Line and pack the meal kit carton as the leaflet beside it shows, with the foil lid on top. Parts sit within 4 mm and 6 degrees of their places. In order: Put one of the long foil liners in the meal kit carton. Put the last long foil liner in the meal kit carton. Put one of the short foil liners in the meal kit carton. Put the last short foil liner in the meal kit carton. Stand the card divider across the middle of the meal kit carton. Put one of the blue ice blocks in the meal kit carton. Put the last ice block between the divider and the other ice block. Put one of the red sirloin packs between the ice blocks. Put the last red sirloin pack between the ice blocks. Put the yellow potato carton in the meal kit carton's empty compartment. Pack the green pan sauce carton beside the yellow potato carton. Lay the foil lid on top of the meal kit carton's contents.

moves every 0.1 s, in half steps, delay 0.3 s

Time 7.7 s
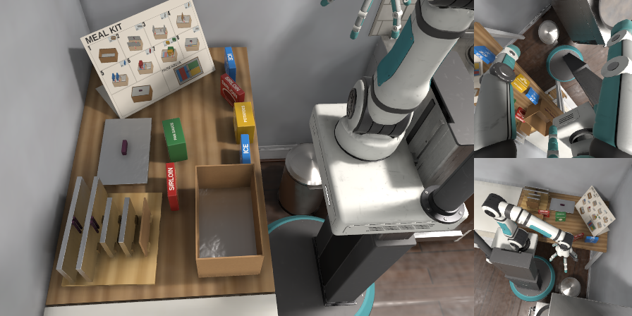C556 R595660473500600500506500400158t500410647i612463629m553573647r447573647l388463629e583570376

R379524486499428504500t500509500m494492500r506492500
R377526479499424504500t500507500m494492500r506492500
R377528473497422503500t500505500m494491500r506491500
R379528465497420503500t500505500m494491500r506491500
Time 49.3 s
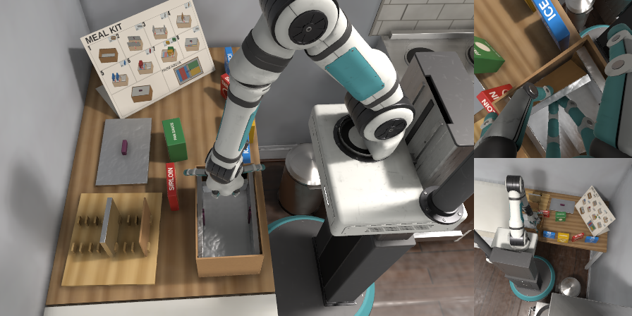C556 R503747394501594534508534406011t500487647i609465631m507512647r492512646l393465633e530589379

Rt500510494i502499498m496492496r504493496l497499498
Rt500504498i501500499m498497499r501497499l499500499
Rt500499500i499500500m500501500r500501500l501500501
Ri499500501
Rm501501500r499501500l501500501
Rt500499500
Rt500498500m502502500r498502500
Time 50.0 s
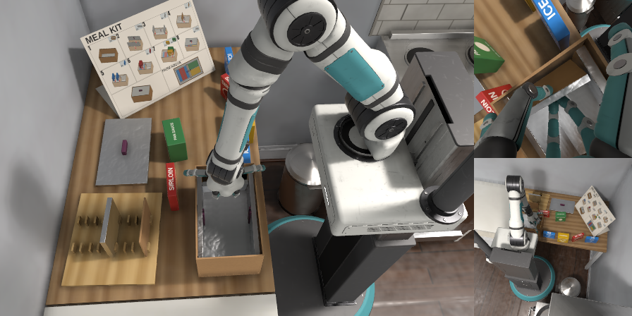C556 R503747394500594534508534406014t500486647i609465631m507513647r492513646l392465633e529590379

Rt500493499i501500500m505505499r495505499l499500499
Rt500490499i502499499m507507499r494507500l497499497
Rt500490500i502499498m507507500r493508501l496499497
Rr496505501l496499497
Ri501500499m502502500r498502500
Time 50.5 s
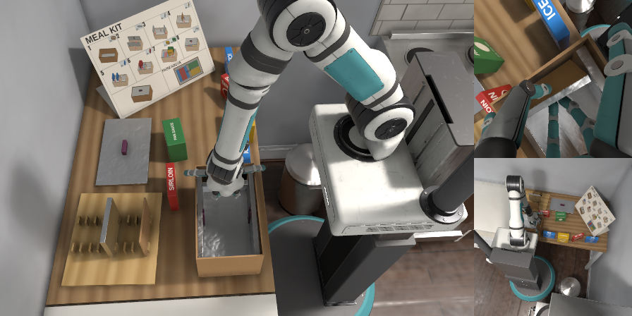C556 R503747394500594534508534406022t500481646i610464631m510516647r489516646l392465633e529590379

R501498502502500501500l499500499
R501492502513502500500
R501486502523502501500
R503482505529500502500
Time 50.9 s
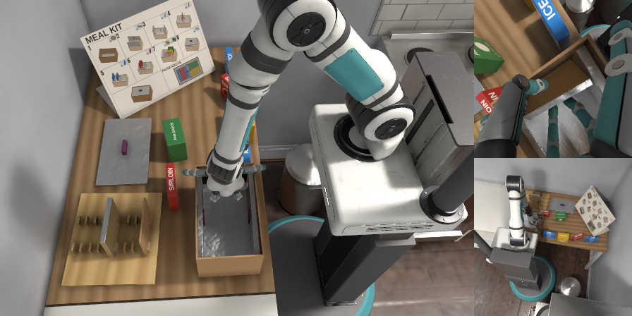C556 R503747394500594535508534406038t500473647i612464629m516522647r484522646l388463630e529590379

R502482509529498502500
R503484511525500501500
R502486515518500501500
R501490519510500501500
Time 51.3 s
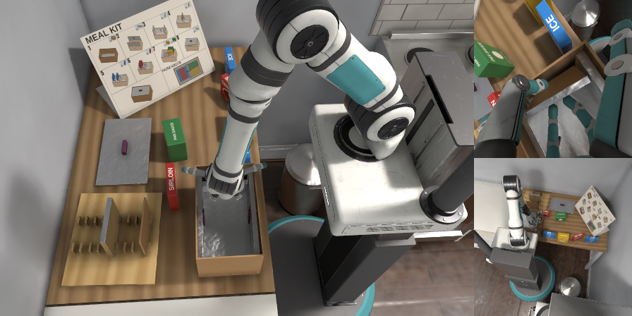C556 R503744395500586550507550414038t500473647i612464629m515522646r484522646l387463629e529591373

R502492521
R501494523
R500496521
R499498516
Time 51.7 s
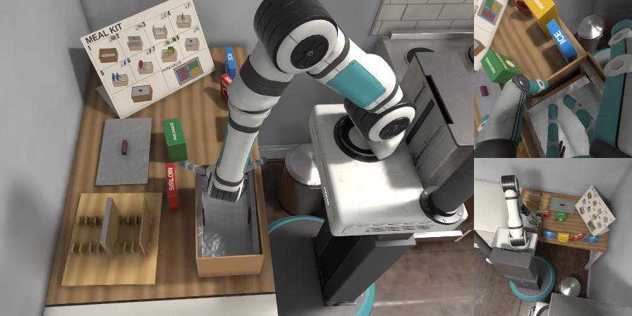C556 R503741398499580560507560420038t500473647i612464629m515522646r484522646l387463629e528593370

R501496511
R503476505488500498500
R503454503473500498500
R506446502465500498500
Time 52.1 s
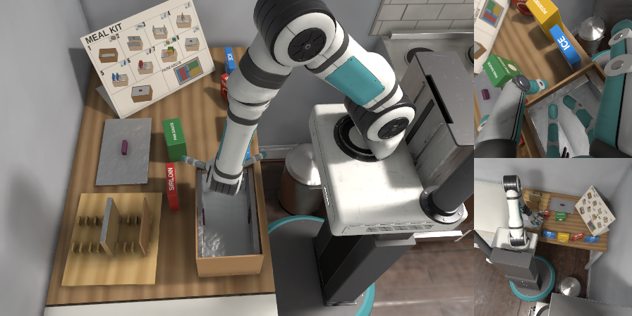C556 R503741403499580560507560420038t500473647i612464629m515522646r484522646l387463629e528592373

R505450497459500498500
R499466496469500499500
R498486499
R500498500498500499500
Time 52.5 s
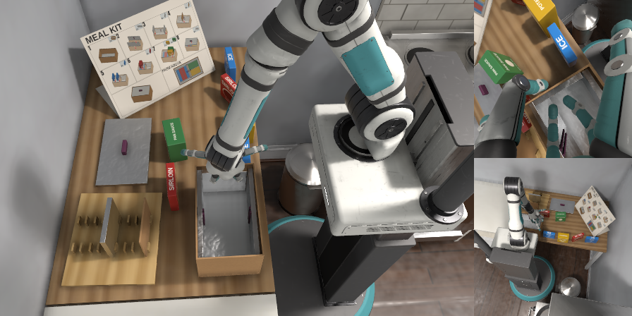C556 R503732402500591542508542409038t500473647i612464629m515522646r484522646l387463629e539582381

hold
hold
hold
R472502489496518501500
